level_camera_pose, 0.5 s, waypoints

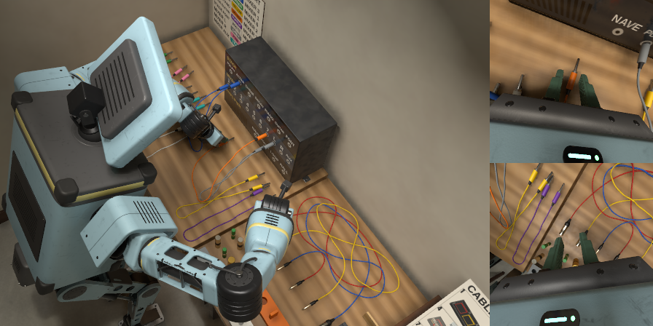R 150 1344 670, 7 93 37, 97 1 -23, 30. L -13 1472 1057, 44 82 37, 63 1 -78, 29. Base. Camera 1519, 4 84 54, 100 -5 0
R538836417507593537597501477030 L497868514544582537563501422029 B500500500

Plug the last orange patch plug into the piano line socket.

L497869514544582537563501422029
